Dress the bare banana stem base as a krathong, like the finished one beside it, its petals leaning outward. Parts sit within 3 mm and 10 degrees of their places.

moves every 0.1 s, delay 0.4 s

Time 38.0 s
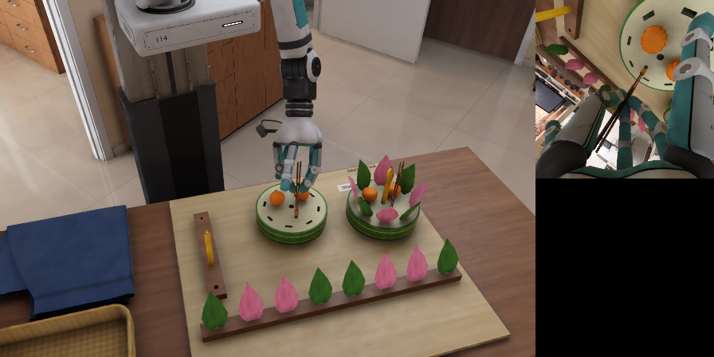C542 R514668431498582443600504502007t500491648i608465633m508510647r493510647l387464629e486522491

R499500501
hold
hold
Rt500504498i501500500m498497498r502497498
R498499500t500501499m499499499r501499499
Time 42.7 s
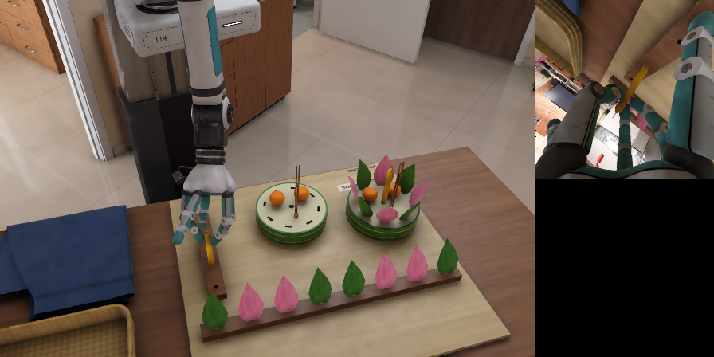C542 R468676402496577436600500494014t500487645i608465634m509513645r491513645l391465633e461529466

Rt500505499
hold
Rt500505499m500497500
R499500500m500496500
hold
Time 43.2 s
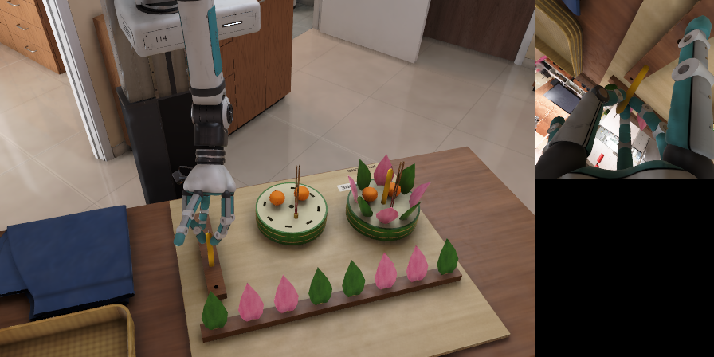C542 R468676402496577436600500494011t500491646i606466635m508512647r491514647l393465634e461529466

hold
hold
R499493500
R499485500
R499476500
R499473501
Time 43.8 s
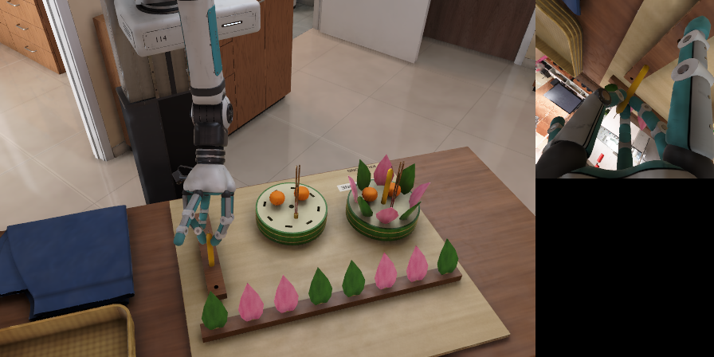C542 R468675402496577436600500494011t500491647i606466635m509512648r491514647l393465634e461529466

R499481501
hold
hold
hold
R507496508
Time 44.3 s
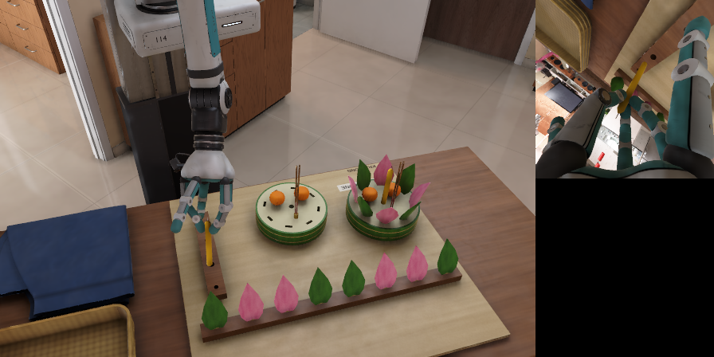C542 R468665402496577436600500494011t500491647i606466635m509512648r491514647l393465634e458521473

R516493517501501499500
R525490524502502498500
R531488529502502498500
R534487532502502497500
R533487534501502497500
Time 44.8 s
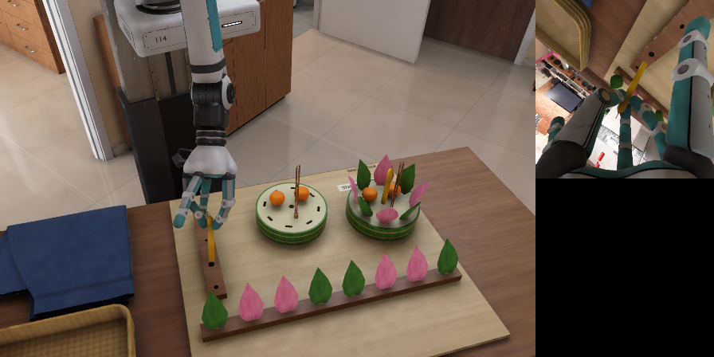C542 R473663407496577437600499493011t500491647i606466635m509512648r491514647l393465634e461519475

R533487534500501497500
R533486534500500496500
R531486535500500496500
R530489535501499497500
R531498532502497499500
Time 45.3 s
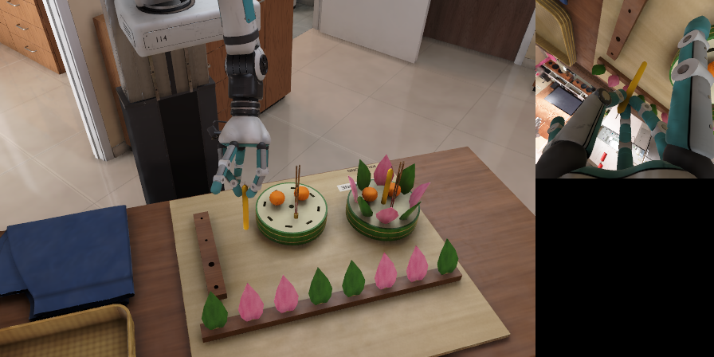C542 R492657425498579438599494490011t500491647i606466635m509512648r491514647l393465634e470512489

R531507525503496501500
R523518511505498503500
R512523500506500504500
R503516496504500502500
R499506498
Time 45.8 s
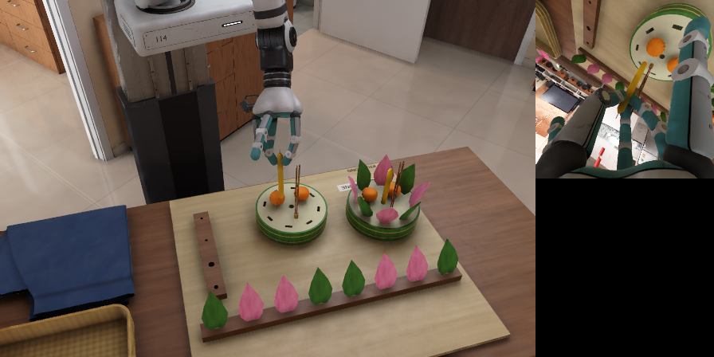C542 R509656441502580441600493493011t500491647i606466635m509512648r491514647l393465634e478510501

hold
R498499501500500500500
hold
hold
R499503500
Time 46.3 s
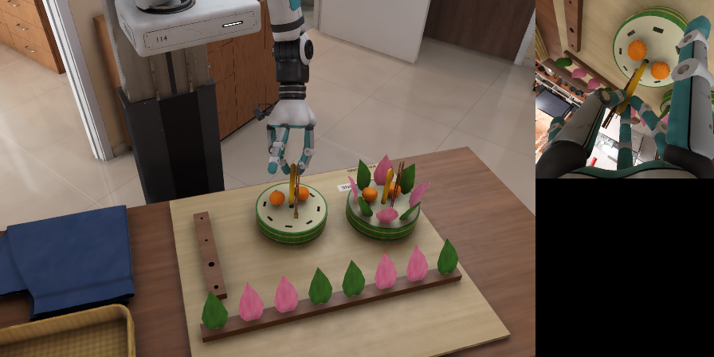C542 R511662440499583444600496493011t500491647i606466635m509512648r491514647l393465634e483515497

R500506499501500500500
R500505499
R500502498
R500502499
R500502499
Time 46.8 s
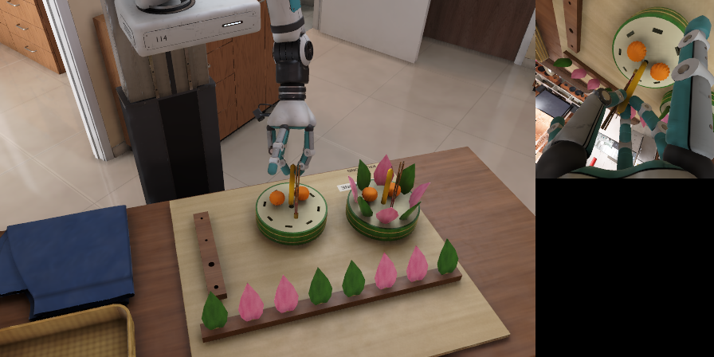C542 R512664440499584445600497493011t500491647i606466635m509512648r491514647l393465634e483516497

R499503500
R498503501
hold
hold
hold
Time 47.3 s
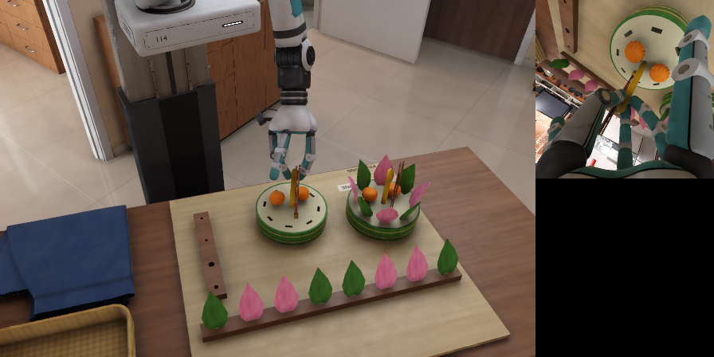C542 R512666439499584445600497493011t500491647i606466635m509512648r491514647l393465634e485518495

R498503501
R498506501
R499506500
R499505500
hold
hold
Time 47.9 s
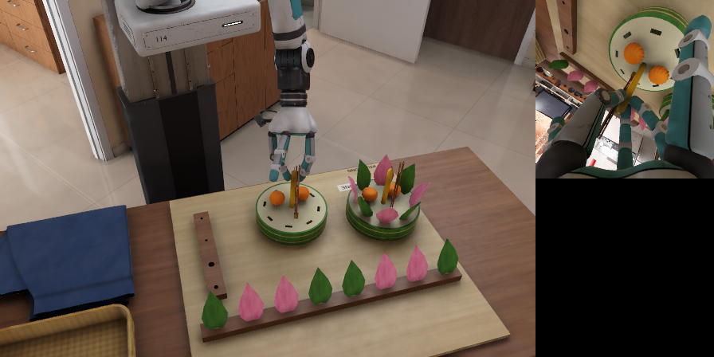C542 R512667440499584445600497493011t500491647i606466635m509512648r491514647l393465634e486519495

Rt500503498i501500499m499498499r501498499
R499499500t500501500m500499500r500499500
Rt500499500i501500500m500501500r500501500
Rm501501500
Rt500499500r499501500
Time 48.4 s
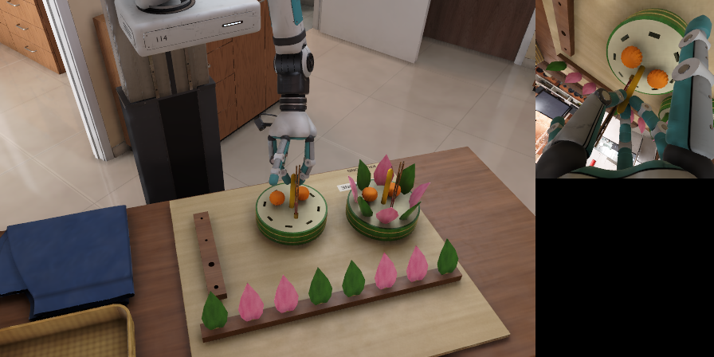C542 R512669440499584445600497493011t500491647i606466635m509511648r491514647l393465634e486520494

R498499501t500499500m501501500
R498495502t500497500m502503500r498502500
R499491504t500492499i501499499m503505499r496504499l498499499
R499485508t500489499i504498497m504506499r494506499l496499497
R499478511t500489499i505498496r495506499l496499497
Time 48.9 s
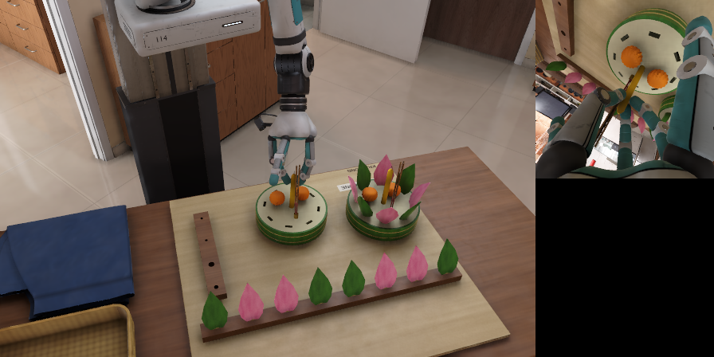C542 R512669440499584445600497493014t500489647i607466635m510513648r490516648l393465634e486520494

R500467509499504498500t500493500r497503500l497499497
R501460504498508497500i503499497l497499497
R503464494498512496500r501499500
R503472483498515494500r502498500
R503480474498516494500i503499497l497499497
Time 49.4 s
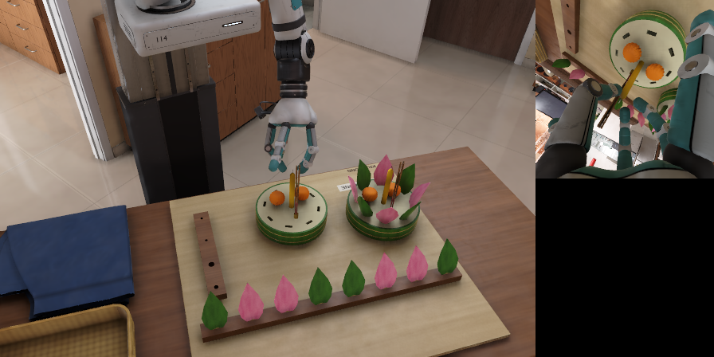C542 R512659443499583445599495491032t500477646i611464631m514519647r485521646l390464632e481512501

R502485469498516494500r501498500
R502492465498517494500
R502498462498517494500
R502506462498516494500
R503511464498516494500
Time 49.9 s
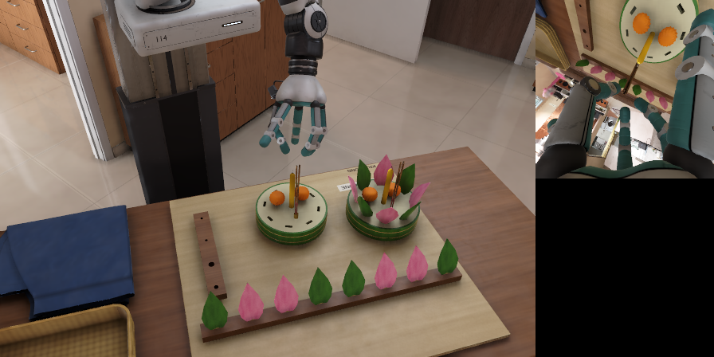C542 R514644431491582443591484462032t500476647i611464631m514519647r486520647l388464630e475508503

R504516467498517494500
R505518468498517494500
R505521470498516494500
R505522472497516494500
R506524473497516494500
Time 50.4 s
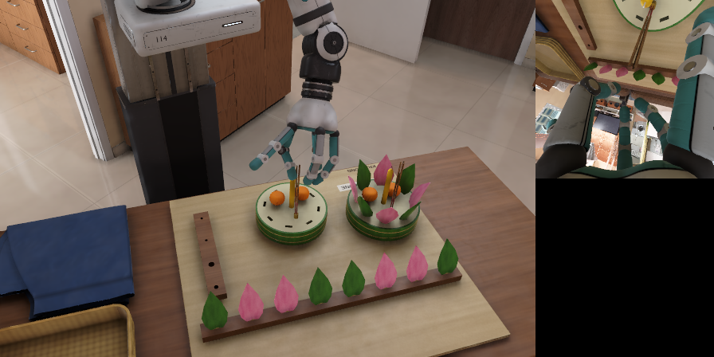C542 R517650411482582445572473436031t500476647i612464630m514519647r486519647l388464630e481518491

R506525474497516493500
R505526476497516493500
R504526477497515494500
R504524480498512494500
R503519484498510495500
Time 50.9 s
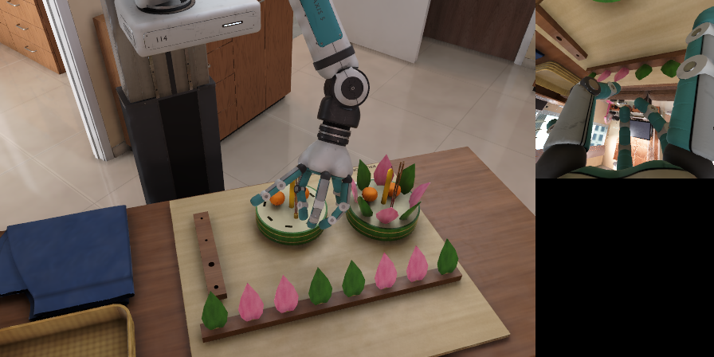C542 R520662397475582449547464420031t500476647i612464630m514519647r486519647l388464630e488535479

R501510490498506497500
R500503496
hold
hold
hold
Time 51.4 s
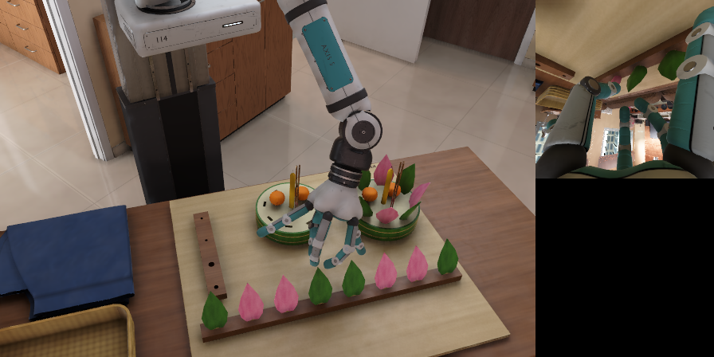C542 R523674387471583452525458413031t500476647i612464630m514519647r486519647l388464630e491551472

hold
R499506497500501500500t500503500i501500499m497496499r502497500l499500499
R499513494500502500500t500505500m496495499r503496500
R499516493500502500500t500505500r503496500
R500513494t500505500m497496500r503496500
R500508497t500505500m497496500r503496500
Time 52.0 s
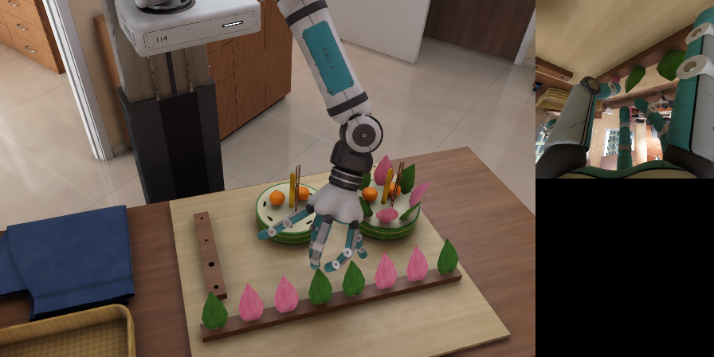C542 R523674387471582451525457413031t500476647i612464630m514519647r486519647l388464630e491553472

R499504499t500502499m499499499r501499499
R499501499t500505498i501500499m497496498r503496498l499500499
Rt500501500i502499498m500501500r500499500l498499498
Rt500503499i502499498m498498499r502497499l499499498
Rt500505498i499500501m497496498r503496498l501500501
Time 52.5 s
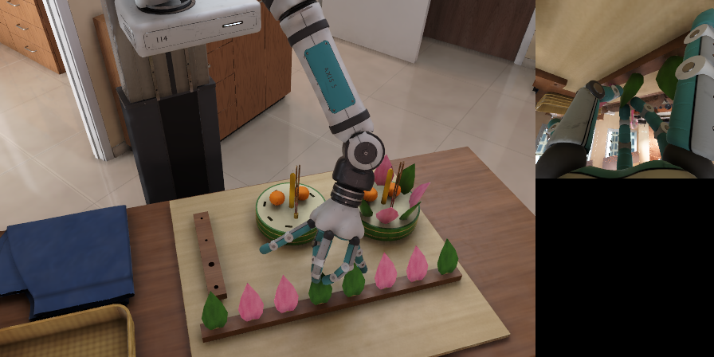C542 R524681384470582452523458413016t500484647i611464631m509513647r490514647l389464631e492560470

Rt500504500i497501503m499498500r502498500l503501503
Rt500504500m499498500r502498500
Rt500504500m498498500r502498500
Rt500504499m498498500r502498500
Rt500505499
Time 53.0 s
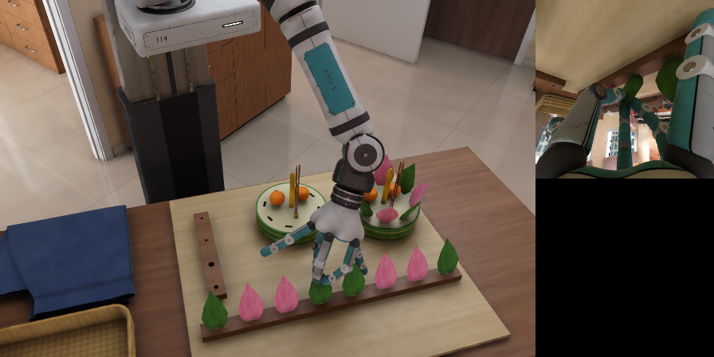C542 R524682383470582452523457413007t500489645i610464632m507510645r493510645l392465633e492560469

hold
Rt500505499
Rm499497500r503497499
Rt500505499
hold
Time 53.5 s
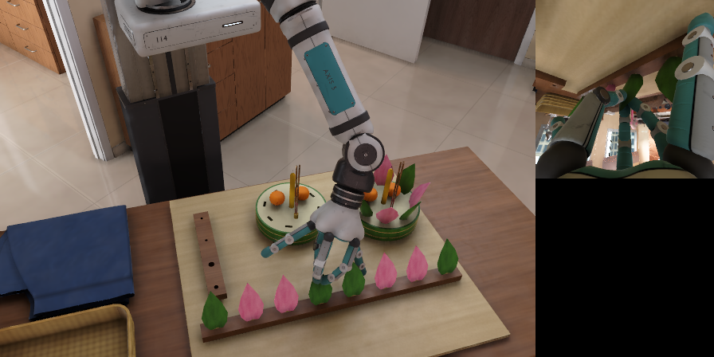C542 R524682383470582452523457413006t500492646i608465634m507510647r493510647l393465634e492560469

hold
hold
hold
R498493500
R498486500
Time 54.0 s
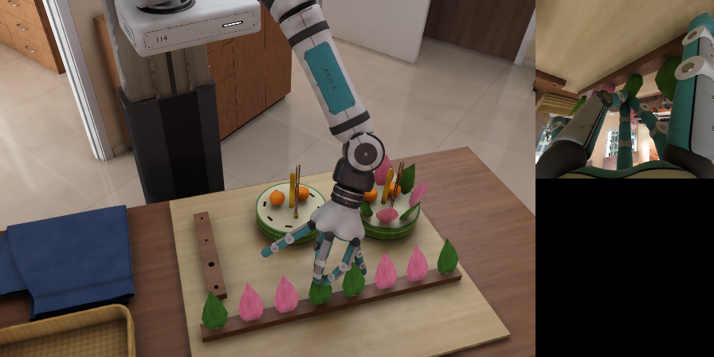C542 R524682383470582452523457413005t500493647i608465634m507511648r493511648l393465634e492560470

R499477500
R499473501
R499481501
hold
hold
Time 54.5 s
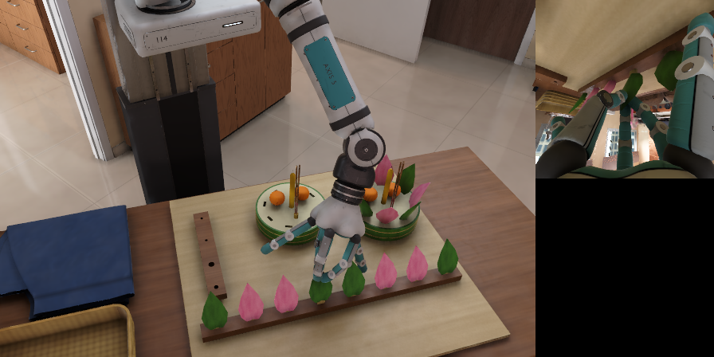C542 R524676383470582452523457413006t500493647i608465634m507511648r493511648l393465634e491556470

hold
R491492507
R483483516500498499500
R479476525500496498500
R477473532501496498500
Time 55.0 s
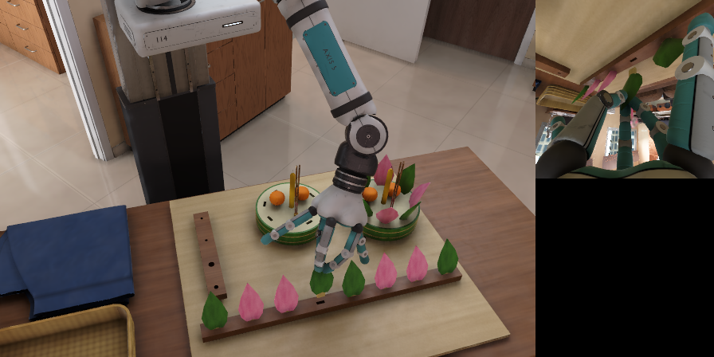C542 R524672383470582452523457413006t500493647i608465634m507510648r493511648l393465634e491553471

R479471536502496497500
R483470539503497496500
R485473543504498496500
R484478545503499497500
R481487546501499500500
